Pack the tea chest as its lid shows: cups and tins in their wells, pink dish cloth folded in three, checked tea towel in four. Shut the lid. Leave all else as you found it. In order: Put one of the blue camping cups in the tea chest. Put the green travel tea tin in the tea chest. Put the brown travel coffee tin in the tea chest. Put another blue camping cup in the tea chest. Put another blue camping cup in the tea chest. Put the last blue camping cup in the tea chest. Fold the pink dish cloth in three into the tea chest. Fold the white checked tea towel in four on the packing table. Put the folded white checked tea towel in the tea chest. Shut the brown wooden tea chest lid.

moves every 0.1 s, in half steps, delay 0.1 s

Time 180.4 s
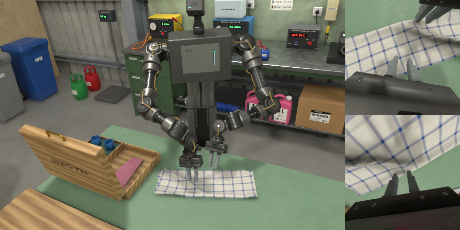C532 R507761509505594466595485473025e454683570 L529760533477581446415510552024e611708589

R538504465492466519500 L458506504506464509500
R538504465494466519500 L459504502506464509500
R535504466494468519500 L463506503506466509500
R525502478495478513500 L473502501505478507500
hold
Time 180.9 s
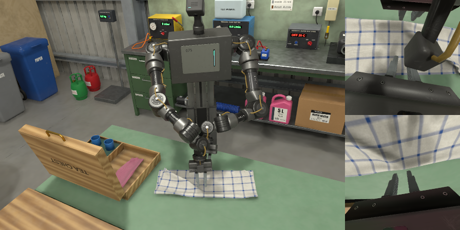C532 R515762501500592462600500500025e471678567 L519761534486583446403500526024e597713592

L500500500500498500500
L500500502
hold
hold
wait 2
L500500498
